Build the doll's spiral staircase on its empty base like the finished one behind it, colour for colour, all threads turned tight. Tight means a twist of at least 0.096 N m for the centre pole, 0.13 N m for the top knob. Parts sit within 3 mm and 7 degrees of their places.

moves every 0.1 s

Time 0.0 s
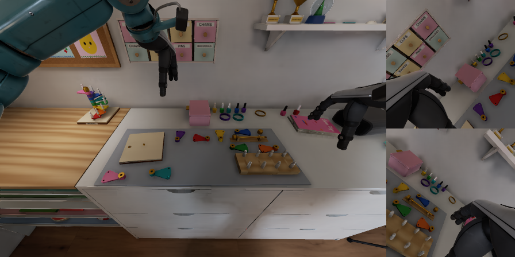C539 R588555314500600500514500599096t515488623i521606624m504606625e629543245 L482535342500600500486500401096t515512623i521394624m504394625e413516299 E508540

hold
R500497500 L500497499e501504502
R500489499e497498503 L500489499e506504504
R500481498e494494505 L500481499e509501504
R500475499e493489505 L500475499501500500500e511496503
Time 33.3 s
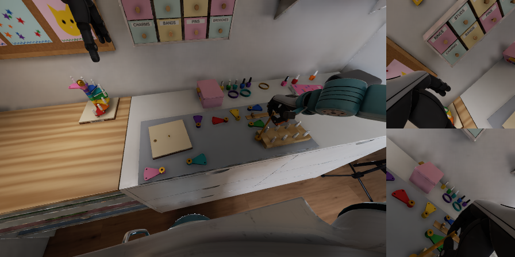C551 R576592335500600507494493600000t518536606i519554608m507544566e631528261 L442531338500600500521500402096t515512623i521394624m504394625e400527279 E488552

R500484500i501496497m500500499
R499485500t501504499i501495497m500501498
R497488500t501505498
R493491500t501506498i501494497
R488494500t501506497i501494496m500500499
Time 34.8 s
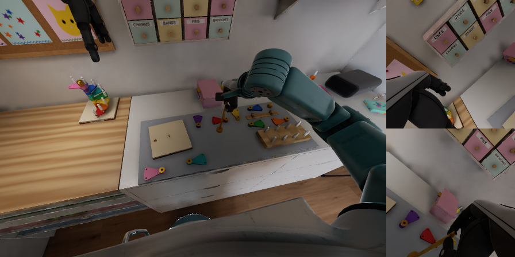C551 R526579336500600507494493600000t518536606i519553608m507545563e596566300 L442531338500600500521500402096t515512623i521394624m504394625e400527279 E488552

R444497500e456479532
R444498501e455474528
R444500501e456472524
R446500500e456470519
R448501500e458470514
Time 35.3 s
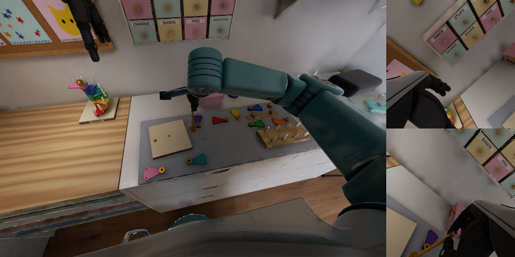C551 R500579336500600507494493600000t518536606i519553608m507545563e572552314 L442531338500600500521500402096t515512623i521394624m504394625e400527279 E488552

R452503500e460471509
R457505501e462483504
R463507501e466496500
R469509500
R476510500
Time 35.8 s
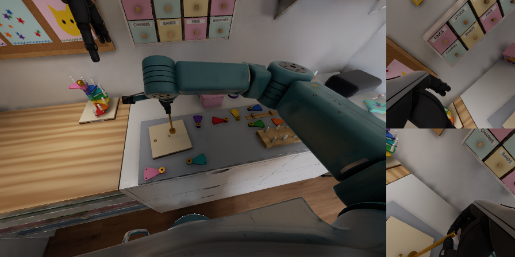C551 R478582336500600507494493600000t518536606i519553608m507545563e552545316 L442531338500600500521500402096t515512623i521394624m504394625e400527279 E488552

R483511500
R489511500
R494509500
R496507500
R498505500
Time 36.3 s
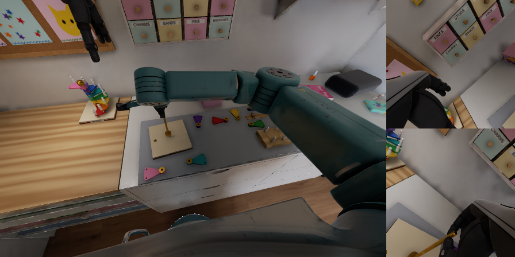C551 R472588336500600507494493600000t518536606i519553608m507545563e547548315 L442531338500600500521500402096t515512623i521394624m504394625e400527279 E488552

R500504500
hold
hold
hold
hold
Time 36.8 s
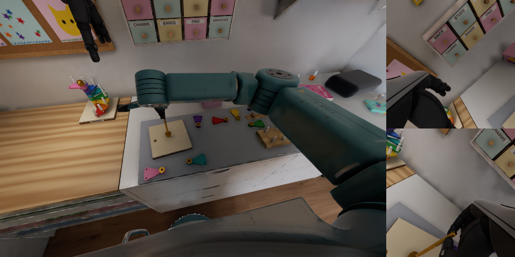C551 R472589336500600507494493600000t518536606i519553608m507545563e547548315 L442531338500600500521500402096t515512623i521394624m504394625e400527279 E488552

R500500500
hold
hold
R501500500
R501501500
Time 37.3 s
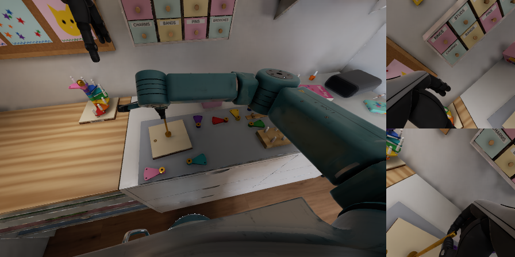C551 R472589336500600507494493600000t518536606i519553608m507545563e547548315 L442531338500600500521500402096t515512623i521394624m504394625e400527279 E488552

hold
hold
R501500500
hold
hold
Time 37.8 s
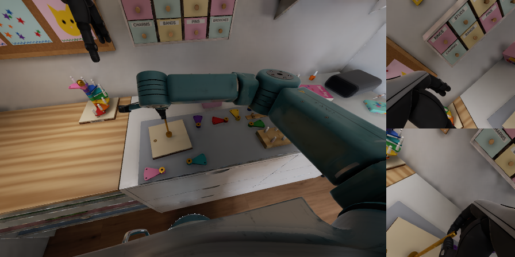C551 R472589337500600507494493600000t518536606i519553608m507545563e547549315 L442531338500600500521500402096t515512623i521394624m504394625e400527279 E488552

hold
hold
R500500501
R500501501
R500502500
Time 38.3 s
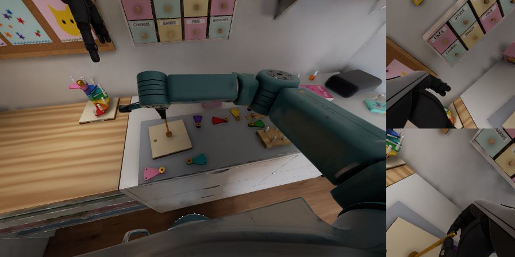C551 R472590337500600507494493600000t518536606i519553608m507545563e547549315 L442531338500600500521500402096t515512623i521394624m504394625e400527279 E488552

R500503500
R500504500
R499503500
R498502499
R498501498
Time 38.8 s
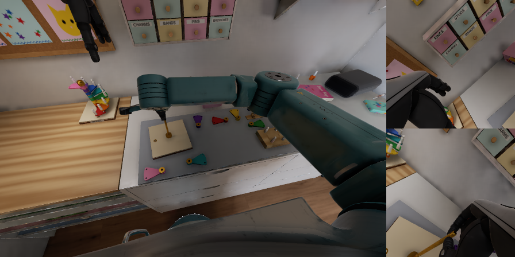C551 R472591337500600507494493600000t518536606i519553608m507545563e547550315 L442531338500600500521500402096t515512623i521394624m504394625e400527279 E488552

R498501499
hold
R499501499
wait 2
R499501499498500500500 L494498494e492495494
R498502498497501500500 L487496487500501500500e483492487
R498502498496502500500 L477497476500504500500e470489475
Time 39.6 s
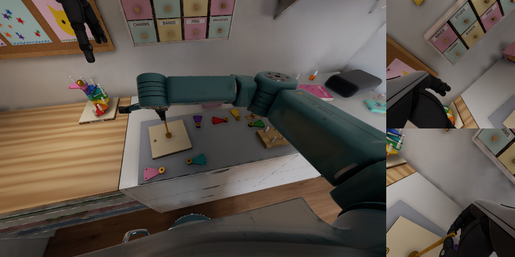C551 R472591336499600505495495600000t518536606i519554608m507545563e546550315 L439530335500600500520500402096t515512623i521394624m504394625e397525276 E488552

R498502498495506500500 L469502467500506500500e459490462
R498502497496516499500e483498497 L464511462500507500500e454497452
R498502497498527499500e474489496 L464521462500508499500e458510450
R498502497499534500500e468478495 L467530465499510499500e463521451
R498502497500537500500e466474493 L470537468499511500500e470524449
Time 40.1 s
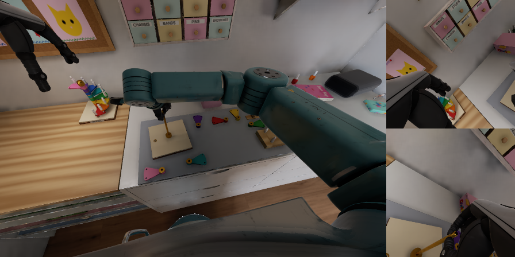C551 R472592336500600499530501595000t517536606i519554608m507545563e537545313 L422539317500600501506500400096t515512623i521394624m504394625e375528252 E488552

R498501497500531499500e471480492 L473542472499511500500e475526449
R498500498500521499500 L476546475500510500500
R498500498500511500500 L480549479500510500500
L483551482499510500500
L486551486499509500500
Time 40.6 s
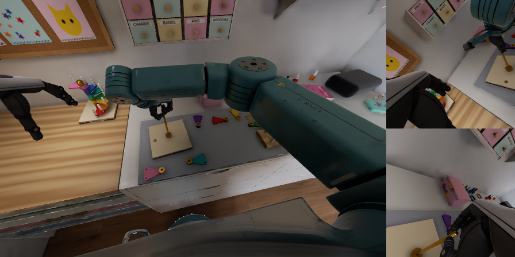C551 R472591335500600500560500580000t517537606i519555608m507545563e529540311 L411560305500600500489500401096t515512623i521394624m504394625e366538225 E488552

L489548490500507500500
L493542493500505500500
L495537494500503500500
L497531496500502500500
L498525498
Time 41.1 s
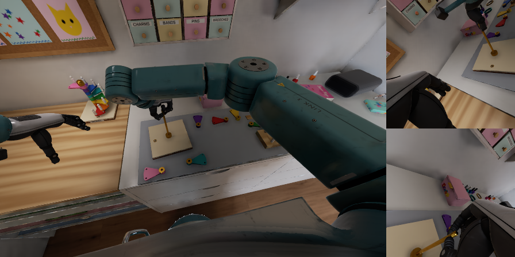C551 R472591335500600500560500580000t517537606i519555608m507545563e529540311 L407583300500600500479500402096t515512623i521394624m504394625e365540214 E488552

Rt503506498i502491495 L498517500
L499510500
L500505499
L500502500
hold
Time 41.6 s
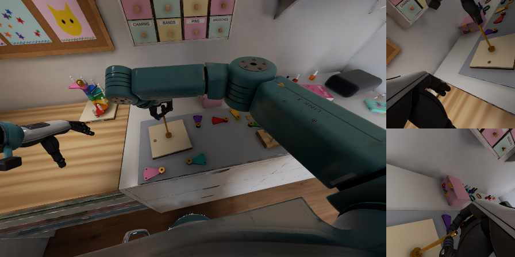C551 R472591335500600500560500580000t518537606i520555609m507545563e529540311 L407590300500600500478500402096t515512623i521394624m504394625e365540213 E488552

hold
R498501499t501504498i500493495
Rt500501500i500497499
Rt500499500i501500500
Rt500499500i501501500
Rt500498500i500502500
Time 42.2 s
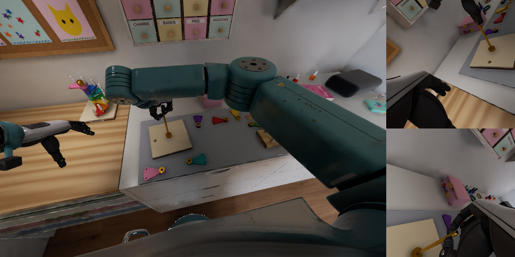C551 R471592335500600500560500580000t518536606i520556609m507545563e529541311 L407590300500600500478500402096t515512623i521394624m504394625e365540213 E488552

Rt500497500i500502500
Rt500494500i499507499m500500502
R500500500t499489500i498513498m500499505
Rt499488500i497517498m500500506
Rt499490501i498511499m500500506
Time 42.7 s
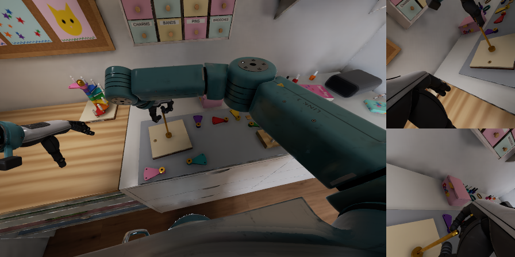C551 R471592335500600500560500580017t517525606i518569607m507544567e529541311 L407590300500600500478500402096t515512623i521394624m504394625e365540213 E488552

Rt500495500i499504500m499500506
Rt500498500
R500500501500499500500m500499503
R500501501502494504500
R500503501505487509500e525495509
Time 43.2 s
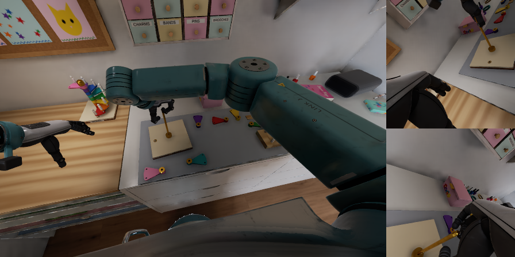C551 R471592335498600501557501582023t517520606i517574607m506544574e531541311 L407590300500600500478500402096t515512623i521394624m504394625e365540213 E488552

R501506502508475516500
R502509502509465522500
R502514501508459524500e574514509
R501517501506456522500e573516501
R500525500502453515500e560515495
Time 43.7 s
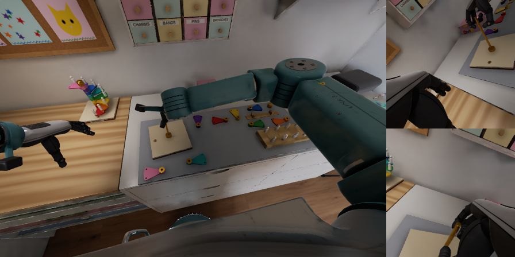C551 R470598336461592501497498600023t517520606i517574607m507543574e562544316 L407590300500600500478500402096t515512623i521394624m504394625e365540213 E488552

R500530500501453508500e539507495
R500524501501466504500
R501514502500480502500
R500509501500486500500
R500509501500488500500
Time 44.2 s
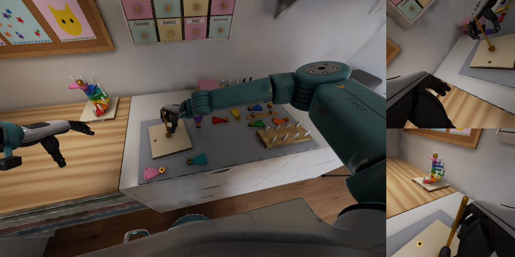C551 R470608335460589478445496583023t517520606i517574607m507543574e572544315 L407590300500600500478500402096t515512623i521394624m504394625e365540213 E488552

R500509501500488500500
R500510500499488500500
R500509500499488500500
R500509500500489500500
R500509503501489500500
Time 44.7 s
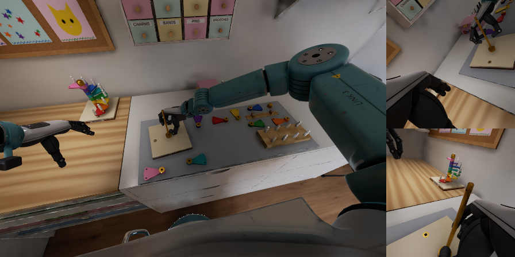C551 R470613335466589470428496569023t517520606i517574607m507543574e566537316 L407590300500600500478500402096t515512623i521394624m504394625e365540213 E488552

R499509502501488500500
R499510500500487500500
R500510499500486500500
R500510500500486500500
R500510500500486500500e494531493
